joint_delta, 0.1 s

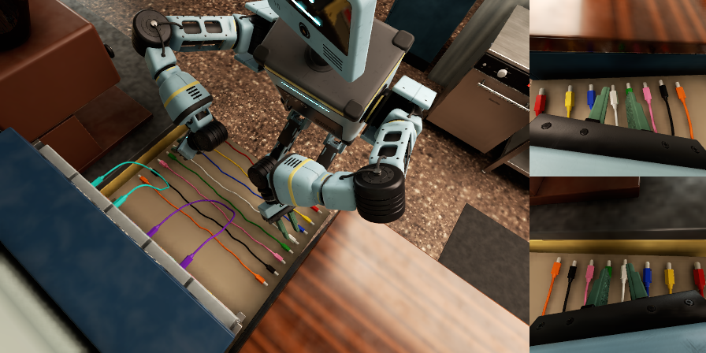R joints 140 30 -125 119 -101 102 -20, 462 -277 54, 17 -67 -72, -97 -25 0, 28. L joints 141 13 -125 112 -92 100 -15, 461 192 56, 20 69 -69, 96 -28 0, 28. Torso joints 372. Base. Camera 734 234 899, -39 -23 -89, -61 79 7

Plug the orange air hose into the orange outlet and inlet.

R466467500354522495467500 L460477486353515498458500 B500500500
